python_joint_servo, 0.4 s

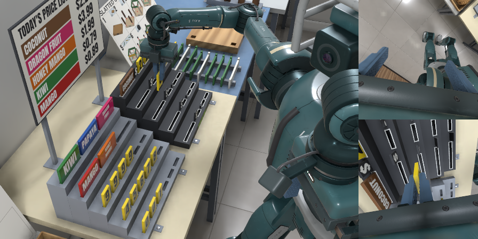R joints 110 97 -101 106 -89 99 -50, 330 -510 212, 0 1 -100, -86 51 0, 7. L joints 13 143 21 96 -30 111 -158, 268 318 543, 0 0 -100, 0 -100 0, 110. Torso joints 426. Base. Camera 516 598 1025, -17 -73 -67, -98 21 1
right.servo_j([1.928, 1.691, -1.766, 1.849, -1.562, 1.733, -0.869])
right.gripper.move(0.007)
left.servo_j([0.234, 2.488, 0.375, 1.670, -0.521, 1.931, -2.759])
left.gripper.move(0.110)
torso.move(0.426)
base.move(0.000, 0.000, 0.000)

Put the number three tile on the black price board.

right.servo_j([1.921, 1.654, -1.682, 1.570, -1.602, 1.808, -1.119])
right.gripper.move(0.000)
